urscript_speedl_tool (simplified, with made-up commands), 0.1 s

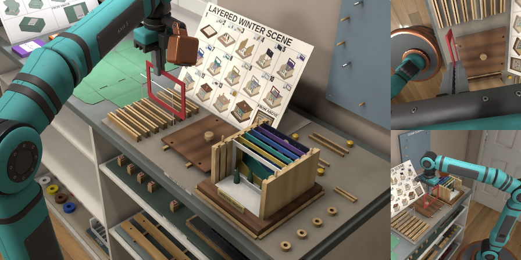R -95 621 1130, -1 100 1, 76 0 65, 2. Base. Camera 875, 0 58 81, 100 1 0

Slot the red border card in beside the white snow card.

speedl(in_tool([-0.243, 0.017, -0.048, 0.00, 0.00, 0.00]), a=5)
rq_move(255)
set_base([0.000, 0.000, 0.00])
